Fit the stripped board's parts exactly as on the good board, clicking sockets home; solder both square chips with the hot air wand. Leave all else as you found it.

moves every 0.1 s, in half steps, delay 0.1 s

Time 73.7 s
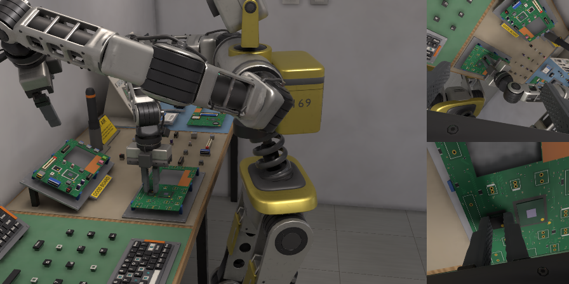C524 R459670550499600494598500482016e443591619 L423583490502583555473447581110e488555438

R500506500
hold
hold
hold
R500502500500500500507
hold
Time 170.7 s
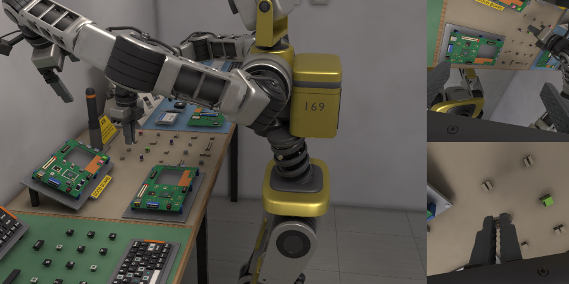C524 R436663612500600500550500586007e493598658 L424583525518583552498447585110e471555457

R539502375500562500500e461506453
R539500375498562500500
R539500375498564500500
R539500375500564500500
R539500375500562500500
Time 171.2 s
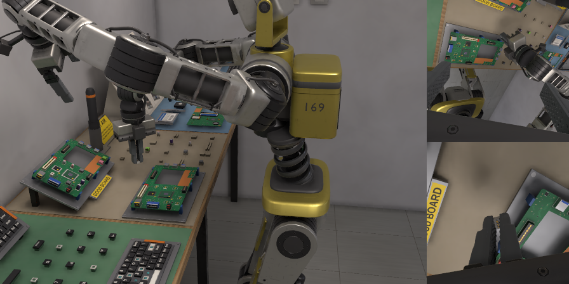C524 R447663579500600500589500545007e483600643 L424583525518583552498448585110e471556457

R537500374498562500500
R536500378500562500500
R534502390500556502500
R530502408500546502500
R518506440498530500500
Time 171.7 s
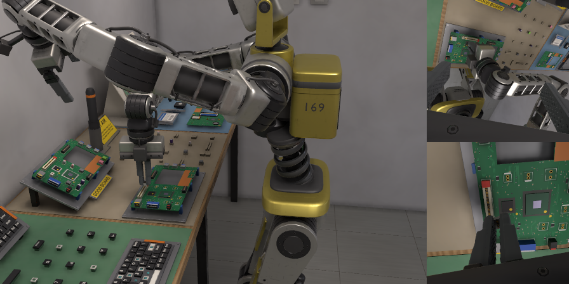C524 R457664547500600500600500494007e474605619 L424583525518583552498448585110e471555457

R507506469498516500500
R502506490
hold
hold
hold
hold
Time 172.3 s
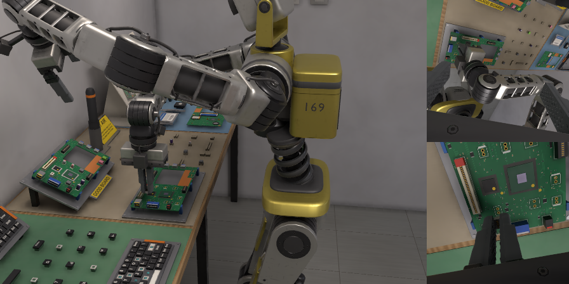C524 R458665541500600500599500483007e473607611 L424583525518583552498447585110e471555457

R502510500
R502520500
R502524502
R500520502
R500516500
R500512500
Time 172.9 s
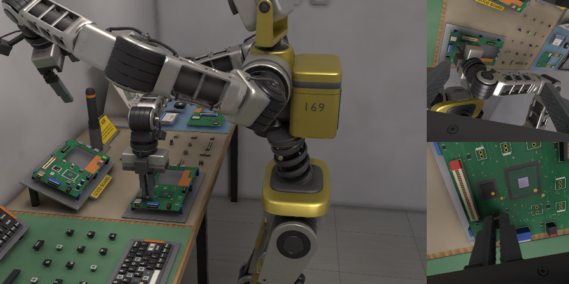C524 R459669541500600500599500483007e474609612 L424583525518583552498447585110e471556457

R500508500
R500506500
hold
hold
R500510500
R500518500
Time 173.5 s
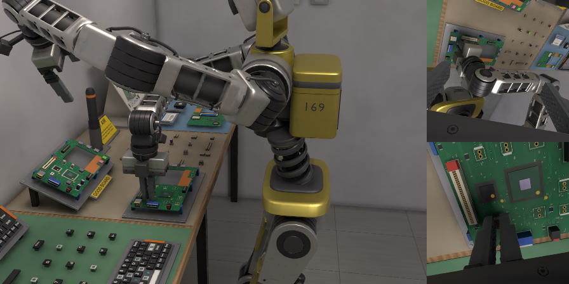C524 R459671541500600500599500483007e474610611 L424583525518583552498447585110e471555457

R500524500
R500528500
R500530500
hold
hold
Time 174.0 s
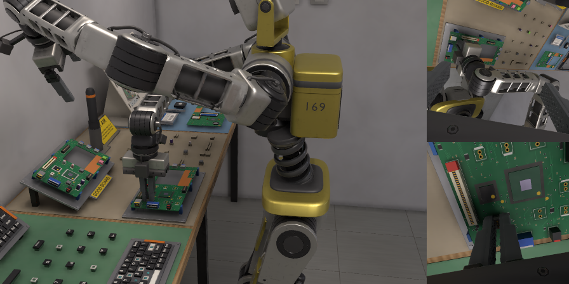C524 R458671541499600500599501483007e474610611 L425583526518584552498448585110e471555457

hold
R500514500
R500504500
R500500500
R500496500
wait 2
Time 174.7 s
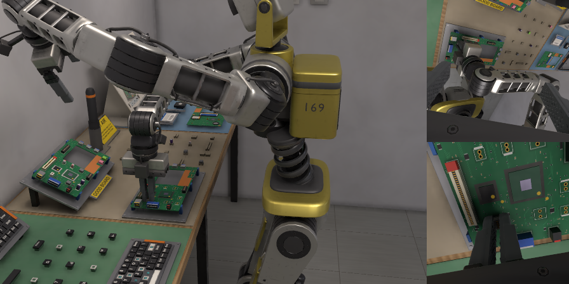C524 R458672541500600500599500483007e474610611 L424583525518583552498447585110e471556457

R500500500
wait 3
R500500500500500500510
R500500500500500500507
hold
hold
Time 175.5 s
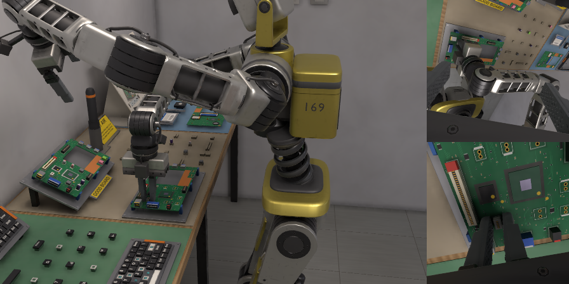C524 R459671541500600500599500483014e474610611 L424583525518583552498447585110e471555457

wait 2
R500488500
R500476502500502500514
R497470516500506500500
R494474536500512500500
R487484567500524500500
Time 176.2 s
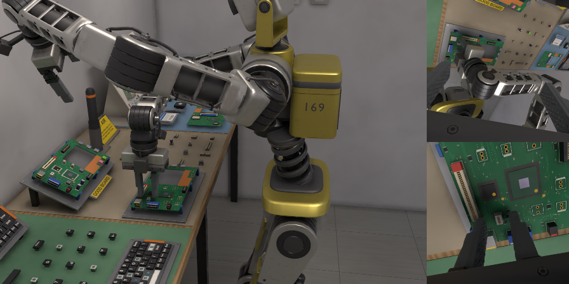C524 R458667542500600500598500481028e474608613 L424583525518583552498447585110e471555457

R482494598500536500500
R478500618500542498500
R477500626500544498500
R478502630500546500500
R478502630502548500500
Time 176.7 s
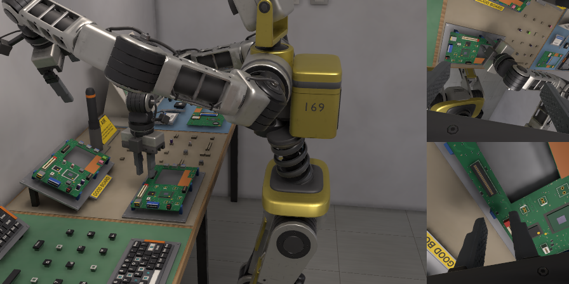C524 R453665568500600499587500451028e480606636 L424583525518583552498447585110e471556457

R476500630502548500500
R476500630500546500500
R476502630500546498500
R476500630500546498500
R476500630502546500500
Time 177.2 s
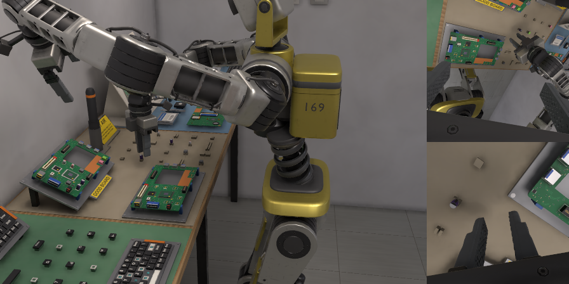C524 R447665603500600499558500419028e495604658 L424583525518583552498447585110e471556457

R476500630502546500500
R476502630500546500500
R476504630500546500500
R477510628502548500500
R477516626502546500500
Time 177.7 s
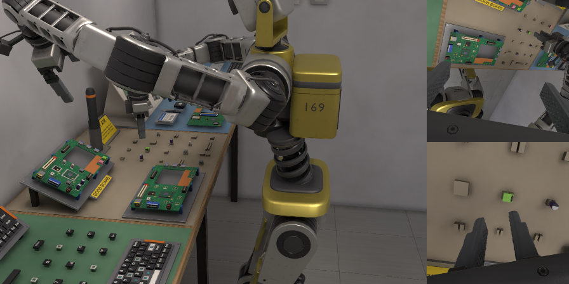C524 R441666638500600499519499402028e507602667 L424583525518583552498447585110e471556457

R479524614502540500500
R482528594500534500500
R488522561500522500500
R493512531502510500500
R496504510502504502500
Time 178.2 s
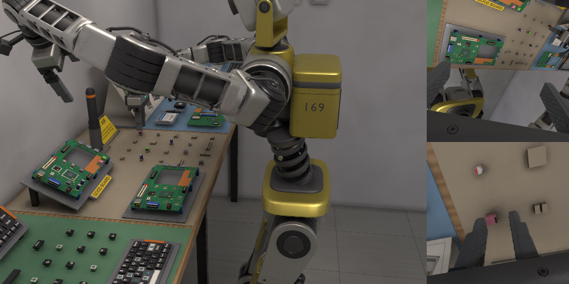C524 R437671665501600499485499401028e507603667 L424583525518583552498447585110e471556457

R500502502
hold
hold
hold
R500508500
R498516502
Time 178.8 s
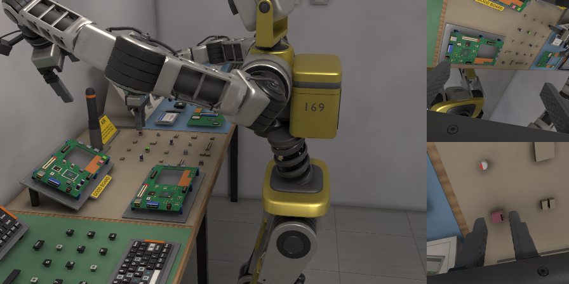C524 R436672667500600500483500401028e507603667 L424583525518583552498447585110e471555457

R498520500
R500516500
R500510500
R500506500
hold
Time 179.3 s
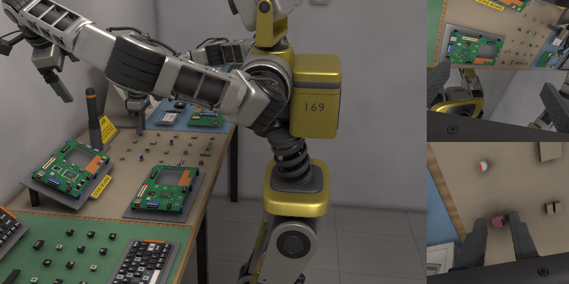C524 R436676667500600500483500402028e507605666 L424583525518583552498447585110e471555457

hold
R500498500500500500481
hold
hold
hold
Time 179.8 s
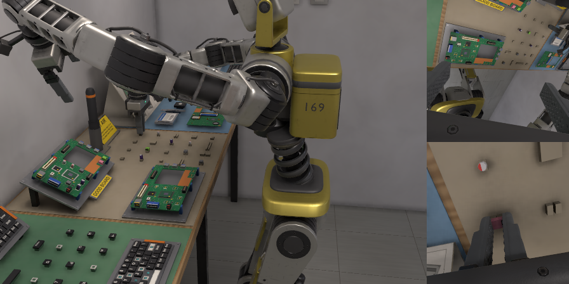C524 R436676667500600500483500401013e507605666 L424583525518583552498447585110e471555457

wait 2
R500490500
R501478496500498500500
R507454485500492500500
R517440468500484498500
R534448439500470500500
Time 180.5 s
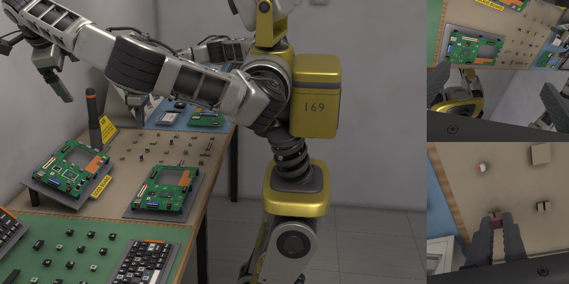C524 R437669665500600500487500401013e508603668 L424583525518583552498447585110e471556457

R549468411500456500500e529484519
R561486390500446498500e524490514
R564498381498442498500e515494509
R567502377498440498500
R567502377498440500500
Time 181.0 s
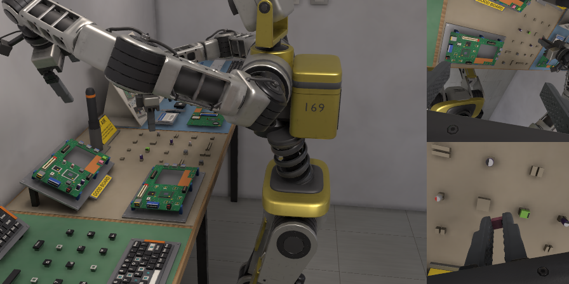C524 R451663639500600501531501405013e514599672 L424583525518583552498447585110e471556457

R567502377498440500500
R567502377498440498500
R567500377500438498500
R565500379500440500500
R567500379498440500500
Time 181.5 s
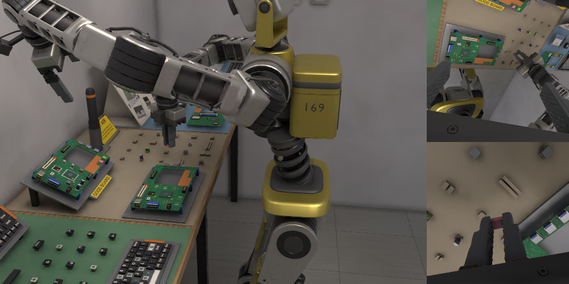C524 R469663606500600501577501436013e508602668 L424583525518583552498448585110e471556457

R564500381498442498500
R558502392500446498500e427516429
R550504409500456500500
R534506441498470500500
R517506468498484500500
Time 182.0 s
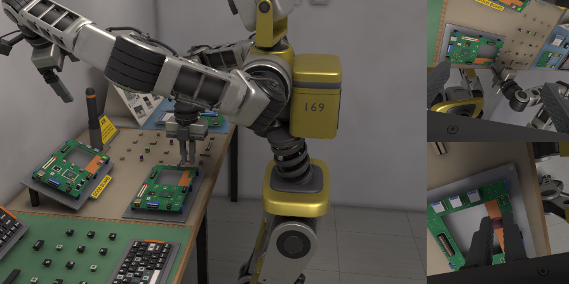C524 R484664578500600501598500479013e490607651 L424583525518583552498447585110e471555457

R506504489
hold
hold
hold
hold
R500512500
